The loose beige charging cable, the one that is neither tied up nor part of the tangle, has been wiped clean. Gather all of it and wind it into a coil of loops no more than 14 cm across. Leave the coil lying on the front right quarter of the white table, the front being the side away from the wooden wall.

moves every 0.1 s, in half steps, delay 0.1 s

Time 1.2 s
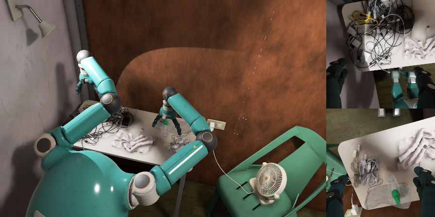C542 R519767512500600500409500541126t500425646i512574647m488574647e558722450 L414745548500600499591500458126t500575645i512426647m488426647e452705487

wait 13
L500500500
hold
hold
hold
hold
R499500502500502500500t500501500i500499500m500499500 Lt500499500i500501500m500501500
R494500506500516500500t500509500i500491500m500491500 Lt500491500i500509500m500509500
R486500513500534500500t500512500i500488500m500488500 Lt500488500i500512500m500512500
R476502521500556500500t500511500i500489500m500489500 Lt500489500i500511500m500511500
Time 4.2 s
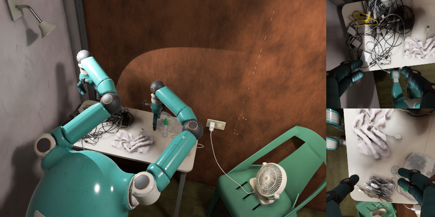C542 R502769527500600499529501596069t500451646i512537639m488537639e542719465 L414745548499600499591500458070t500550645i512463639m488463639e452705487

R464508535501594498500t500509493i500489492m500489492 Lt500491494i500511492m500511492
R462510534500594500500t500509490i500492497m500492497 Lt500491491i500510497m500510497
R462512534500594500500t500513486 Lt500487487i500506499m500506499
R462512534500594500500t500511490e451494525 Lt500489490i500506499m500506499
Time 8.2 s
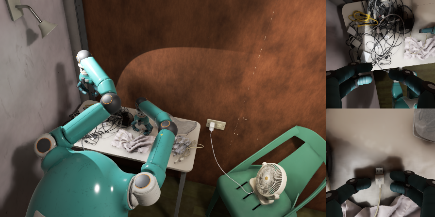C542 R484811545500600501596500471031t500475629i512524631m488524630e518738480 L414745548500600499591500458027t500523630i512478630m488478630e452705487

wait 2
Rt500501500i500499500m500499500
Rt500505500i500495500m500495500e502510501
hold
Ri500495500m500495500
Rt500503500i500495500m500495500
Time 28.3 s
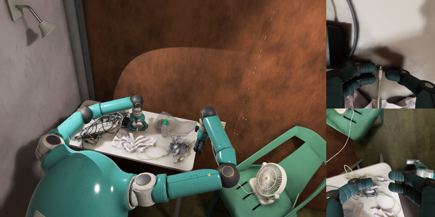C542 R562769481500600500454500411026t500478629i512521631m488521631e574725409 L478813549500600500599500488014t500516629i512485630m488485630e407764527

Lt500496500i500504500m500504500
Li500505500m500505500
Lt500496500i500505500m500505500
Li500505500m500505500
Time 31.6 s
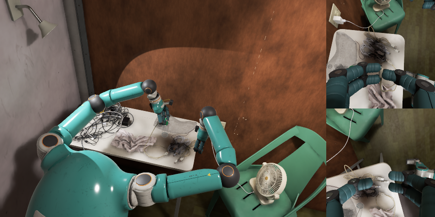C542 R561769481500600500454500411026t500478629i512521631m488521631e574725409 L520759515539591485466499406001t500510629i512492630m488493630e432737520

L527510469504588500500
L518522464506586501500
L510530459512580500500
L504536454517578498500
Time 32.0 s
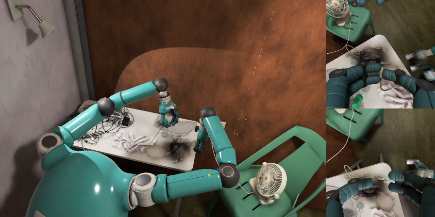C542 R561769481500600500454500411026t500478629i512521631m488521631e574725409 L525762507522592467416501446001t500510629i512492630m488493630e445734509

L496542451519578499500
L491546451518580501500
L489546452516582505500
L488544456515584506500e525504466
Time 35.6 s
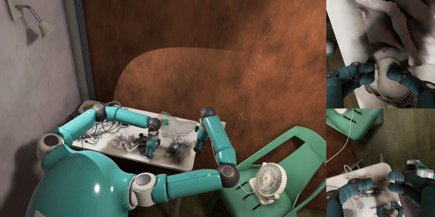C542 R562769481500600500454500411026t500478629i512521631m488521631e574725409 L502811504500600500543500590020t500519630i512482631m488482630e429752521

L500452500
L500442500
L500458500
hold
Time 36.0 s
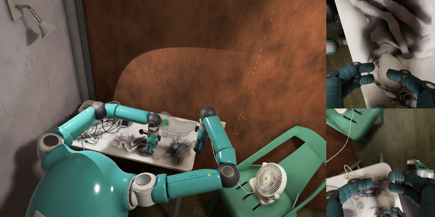C542 R562769481500600500454500411026t500478629i512521631m488521631e574725409 L502801504500600500543500590020t500519630i512482631m488482630e429747521

hold
hold
hold
hold
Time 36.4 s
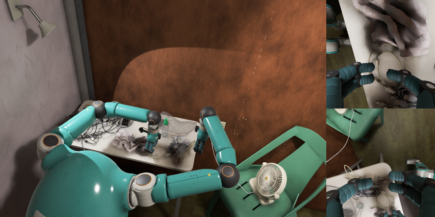C542 R562769481500600500454500411026t500478629i512521631m488521631e574725409 L502800504500600500543500590020t500519630i512482631m488482630e429747521

hold
L511498497500486500500t500501500i500499500m500499500
L524494495500472500500
L538492494501456498500
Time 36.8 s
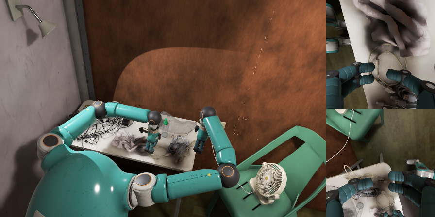C542 R561769481500600500454500411026t500478629i512521631m488521631e574725409 L503800503500600500537500593021t500519630i512482631m488482630e432746520

L545492494501444498500t500501500
L549490491501438498500e543486469
L550488490498438499500
L549488491498438499500
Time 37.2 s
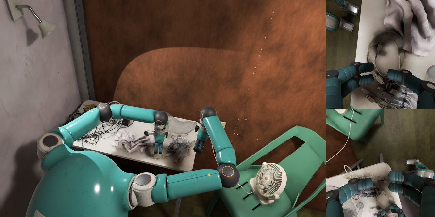C542 R562769481500600500454500411026t500478629i512521631m488521631e574725409 L513798502500600500496500600022t500520630i512481631m488481630e441744513

L548490493501440498500
L541492494501450498500
L531494495501464498500
L515496497500480500500
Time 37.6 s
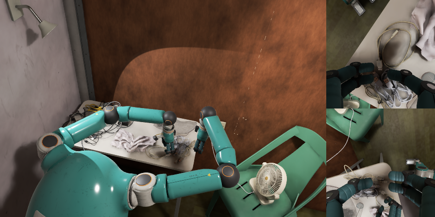C542 R562769481500600500454500411026t500478629i512521631m488521631e574725409 L522796500500600500457500590022t500520630i512481631m488481630e448743506

hold
hold
hold
L501508503
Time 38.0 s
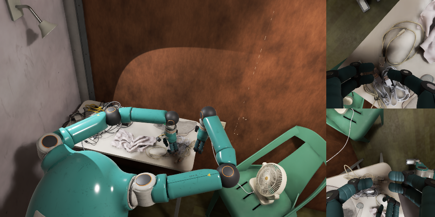C542 R562769481500600500454500411026t500478629i512521631m488521631e574725409 L523796500500600500452500588022t500520630i512481631m488481630e449743505

L502518504
L504532505
L504540505501500498500
L504544505
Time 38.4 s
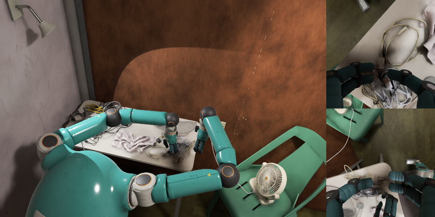C542 R562769481500600500454500411026t500478629i512521631m488521631e574725409 L524802501500600500452500588022t500520630i512481631m488481630e449746505

L503542502
L502536501
L500524500
L498512499
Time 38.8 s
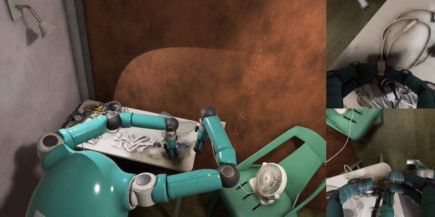C542 R562769481500600500454500411026t500478629i512521631m488521631e574725409 L524809501501600500452500588022t500520630i512481631m488481630e449750504

hold
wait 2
L502502501
L502506501
L500510500
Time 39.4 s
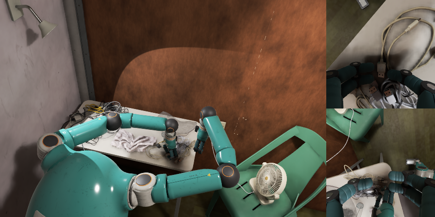C542 R561769481500600500454500411026t500478629i512521631m488521631e574725409 L524810501501600500452500588022t500520630i512481631m488481630e449751504

L500510500e503498499
L500510500
L500510500
L500512500
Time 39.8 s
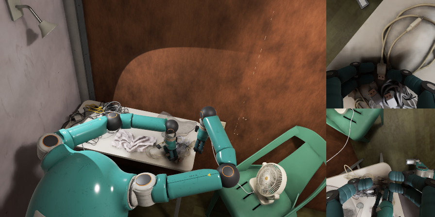C542 R562769481500600500454500411026t500478629i512521631m488521631e574725409 L525812501501600500452500588022t500520629i512481631m488481630e449751504

L500498500
hold
hold
hold
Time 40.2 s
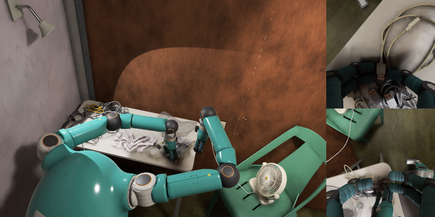C542 R562769481500600500454500411026t500478629i512521631m488521631e574725409 L525812501501600500452500588022t500520629i512481631m488481630e449751504

hold
hold
Lt500495500i500505500m500505500
hold
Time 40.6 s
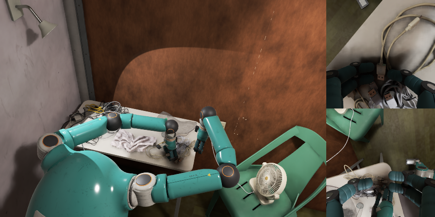C542 R562769481500600500454500411026t500478629i512521631m488521631e574725409 L524812501501600500452500588021t500519629i512482631m488482630e449751504

Lt500495500i500505500m500505500
Lt500497500i500505500m500505500
Lt500497500i500500499m500505500
Lt500502500i500499500m500505500
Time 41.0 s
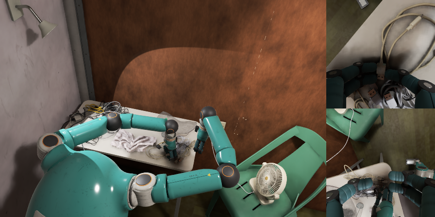C542 R561769481500600500454500411026t500478629i512521631m488521631e574725409 L524812501501600500452500588012t500515630i512486631m488488631e449751504

Lm500505500
Lt500499499i500503499m500501499
Lt500496498i500504498m500501498
hold
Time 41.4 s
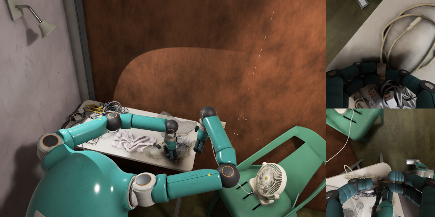C542 R561769481500600500454500411026t500478629i512521631m488521631e574725409 L524812501501600500452500588011t500516629i512486630m488490630e449751504

Lt500496498i500504498m500501499
Lt500496498m500502499
Lt500496498
Lt500495498i500505498m500503499
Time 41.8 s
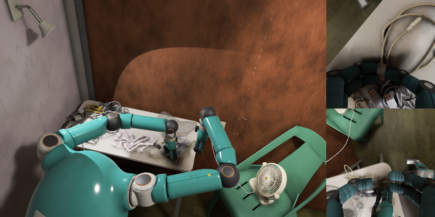C542 R562769481500600500454500411026t500478629i512521631m488521631e574725409 L524812501501600500452500588010t500515628i512486630m488490630e449751504

hold
L500498500502500501500t500495498i500506498m500504498
L503492502501498503500
L507486504499492502500
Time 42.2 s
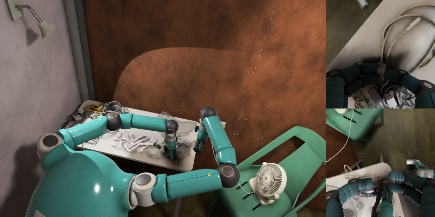C542 R561769481500600500454500411026t500478629i512521631m488521631e574725409 L525811502500600500452500588008t500514628i512488630m488490630e450750503

L510484506500486500500
L511484509500476500500
L510484510500466500500
L505484512501456498500
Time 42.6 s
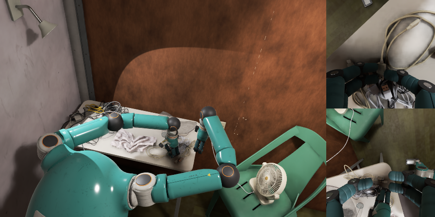C542 R562769481500600500454500411026t500478629i512521631m488521631e574725409 L527808503500600500437500578008t500514628i512487631m488489631e452748501

L498486515501446498500
L492490518500436500500
L490494517500430500500
L488496516501428498500e486496517
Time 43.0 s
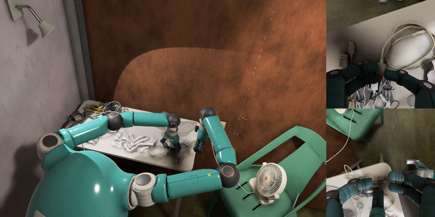C542 R562769481500600500454500411026t500478629i512521631m488521631e574725409 L526806507500600500409500542008t500514628i512487631m488489631e451748502

L484496516501428498500
L482498515500430500500
L482500515498434499500
L481502512500440500500
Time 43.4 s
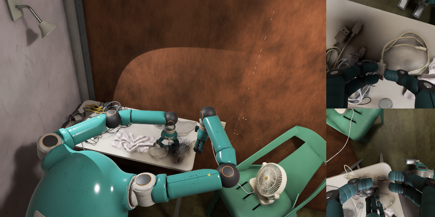C542 R562769481500600500454500411026t500478629i512521631m488521631e574725409 L522805510500600500400500492008t500514628i512487631m488489631e448748507

L481504512500444500500
L482506508500446500500
L482506508500448500500e478504517
L481510505500452500500e481504517
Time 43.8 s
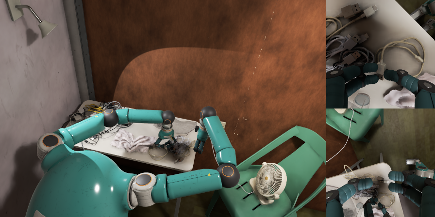C542 R562769481500600500454500411026t500478629i512521631m488521631e574725409 L518806512499600500412500453008t500514628i512487631m488489631e444750510

L482512503500456500500
L483514502500458500500
L483508502500462500500
L486506501500466500500
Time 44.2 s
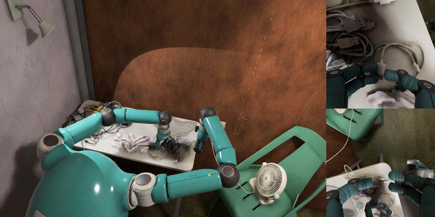C542 R562769481500600500454500411026t500478629i512521631m488521631e574725409 L514808513499600500430500428008t500514628i512487631m488489631e440752513

L488506500500472500500
L490510501500478500500
L493514500500486500500
L496514500500492500500
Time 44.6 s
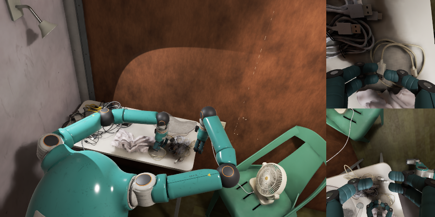C542 R562769481500600500454500411026t500478629i512521631m488521631e574725409 L512811513499600500443500418008t500514628i512487631m488489631e438754515

L498508499
hold
Lt500494498m500506497
hold
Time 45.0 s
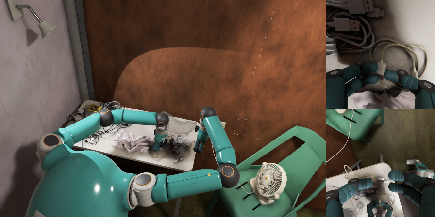C542 R562769481500600500454500411026t500478629i512521631m488521631e574725409 L512811513499600500445500417008t500514628i512487631m488489631e438755515

hold
hold
hold
hold
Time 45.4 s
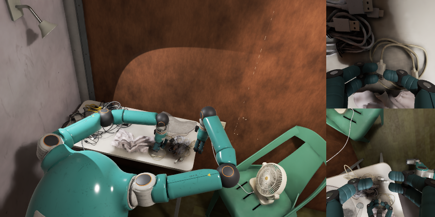C542 R561769481500600500454500411026t500478629i512521631m488521631e574725409 L512811513499600500444500417008t500513628i512487631m488489631e438755515

hold
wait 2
Lt500496498m500505497
Lt500501500i500501498m500500498
Lt500506501i500495499m500493499
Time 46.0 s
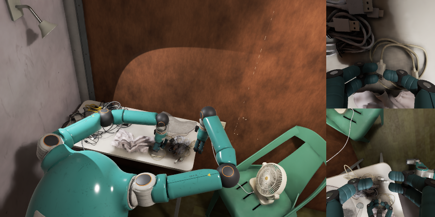C542 R561769481500600500454500411026t500478629i512521631m488521631e574725409 L512811513499600500444500417008t500513628i512487631m488489631e438755515

Lt500508502i500493500m500491500
Lt500507501
Li500494501
L500500500t500501500m500498500
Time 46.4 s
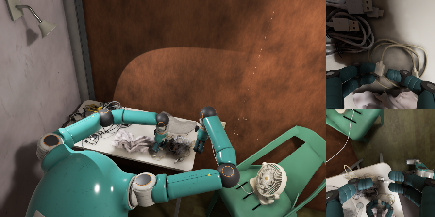C542 R561769481500600500454500411026t500478629i512521631m488521631e574725409 L512812513499600500444500417022t500521629i512482630m488481631e438755515

Li500496501
hold
hold
L500492500
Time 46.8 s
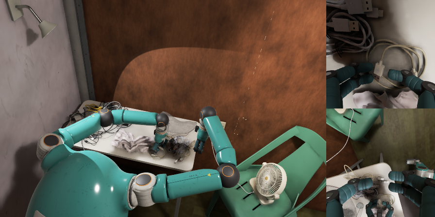C542 R561769481500600500454500411026t500478629i512521631m488521631e574725409 L512812513499600500444500417025t500521629i512479631m488480631e438755515

L500478500
L500456500i500501500
L496436500i500502500
L486418501e488452514
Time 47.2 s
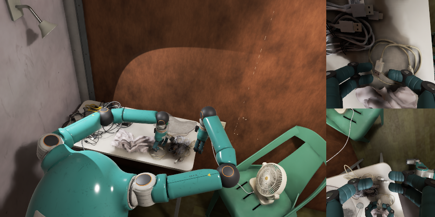C542 R562769481500600500454500411026t500478629i512521631m488521631e574725409 L512805513499600500444500417025t500521629i512478631m488480631e437751515

L469406505
L451402509500496500500t500509501i500492500m500491500
L437410510500490500500t500514503i500483506m500483506e441438535
L424420511500484500500t500516509i500482511m500482511e428422537
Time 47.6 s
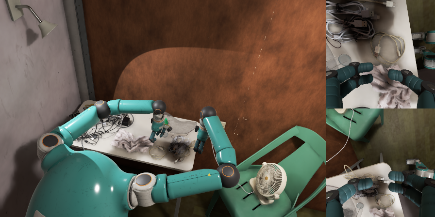C542 R562769481500600500454500411026t500478629i512521631m488521631e574725409 L504785514500600501446500416032t500525630i512476631m488476631e429739521

L415428511499480502500t500514511e416430533
Re499492497 L407438513497480501500i500493506m500493506e410440528
Re500502500 L401448515497482501500e404452525
L401464515499484502500i500499501
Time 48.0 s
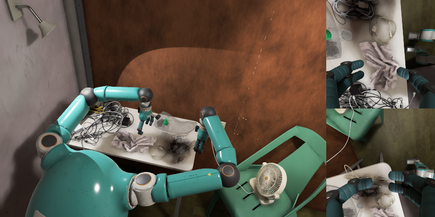C542 R562769481500600500454500411026t500478629i512521631m488521631e574724409 L485770516500600501458501409065t500541641i512459642m488459642e410725528

L414472513499486502500
L429482510499490502500e431472504
L449490508499492502500e443470499
L469494505
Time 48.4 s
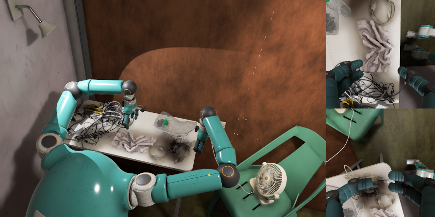C542 R561769481500600500454500411026t500478629i512521631m488521631e574725409 L468765519500600501467500406066t500542642i512459643m488459643e394720529

hold
hold
hold
hold
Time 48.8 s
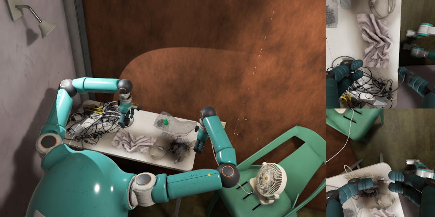C542 R562769481500600500454500411026t500478629i512521631m488521631e574725409 L465764519499600500468500405066t500542642i512459643m488459643e393720529

L500500500
hold
hold
hold
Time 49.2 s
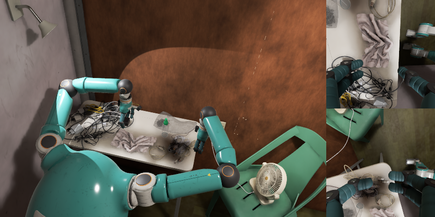C542 R562769481500600500454500411026t500478629i512521631m488521631e574725409 L465764519499600500468500405066t500542642i512459643m488459643e393720529

hold
hold
hold
hold
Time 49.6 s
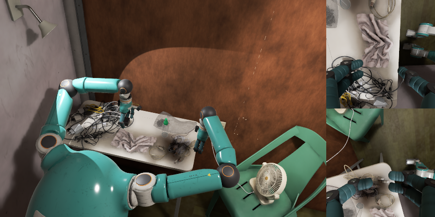C542 R562769481500600500454500411026t500478629i512521631m488521631e574725409 L465764519499600500468500405066t500542642i512459643m488459643e393720529

done
